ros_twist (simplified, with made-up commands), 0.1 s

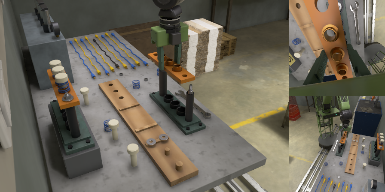R 889 -122 192, 0 0 -100, -70 -72 0, 49. Base. Camera 660 679 600, 32 -79 -53, -94 -35 -4

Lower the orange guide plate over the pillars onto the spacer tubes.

twist: {linear: {x: -0.045, y: -0.051, z: -0.051}, angular: {x: 0.00, y: 0.00, z: 0.00}}
gripper: {position: 0.041}
cmd_vel: {linear: {x: 0.000, y: 0.000}, angular: {z: 0.00}}
